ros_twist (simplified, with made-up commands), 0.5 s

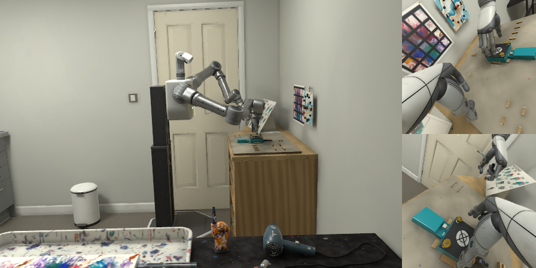R 582 4 975, 0 -1 -100, -3 100 -1, 104, tips 9 -10 133, 24 109 136, 6 113 135, -11 113 132. L 538 253 1024, 0 0 -100, -83 56 0, 12, tips 16 -31 122, 18 -71 123, 7 -47 80, -11 -43 71. Base. Camera 313 -2492 1437, -5 98 -18, 100 4 -4

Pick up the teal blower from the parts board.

right_twist: {linear: {x: 0.000, y: -0.001, z: -0.024}, angular: {x: 0.00, y: 0.00, z: -0.02}}
right_gripper: {position: 0.104}
right_thumb: {thumb_x: 0.000, thumb_y: 0.000, thumb_z: 0.000}
right_index: {index_x: 0.000, index_y: 0.000, index_z: 0.000}
right_middle: {middle_x: 0.000, middle_y: 0.000, middle_z: 0.000}
right_ring: {ring_x: 0.000, ring_y: 0.000, ring_z: 0.000}
left_twist: {linear: {x: 0.000, y: 0.000, z: 0.000}, angular: {x: 0.00, y: 0.00, z: 0.00}}
left_gripper: {position: 0.012}
left_thumb: {thumb_x: 0.000, thumb_y: 0.000, thumb_z: 0.000}
left_index: {index_x: 0.000, index_y: 0.000, index_z: 0.000}
left_middle: {middle_x: 0.000, middle_y: 0.000, middle_z: 0.000}
left_ring: {ring_x: 0.000, ring_y: 0.000, ring_z: 0.000}
cmd_vel: {linear: {x: 0.000, y: 0.000}, angular: {z: 0.000}}
